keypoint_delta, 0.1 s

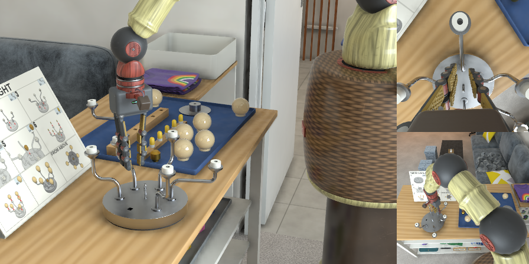R -154 634 1454, 0 100 1, 87 0 49, 26. Base. Camera 1602, 0 36 93, 100 0 0

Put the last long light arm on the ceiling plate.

R497452516502499495499499500 B500500500
